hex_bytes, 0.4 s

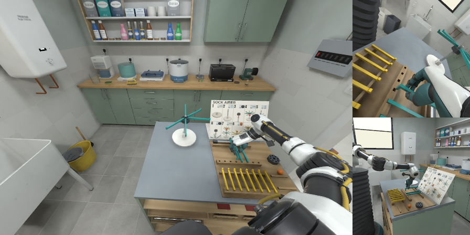R 369 611 451, 1 100 -7, -100 2 8, 4, tips 15 37 125, 24 55 126, 7 56 125, -9 40 59, -21 40 53. Base. Camera 692, 0 60 80, 100 0 0

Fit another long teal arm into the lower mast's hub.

600A605F78F08EECB1FFF8008008008008008008008008008008008007FB80C7F6800800800
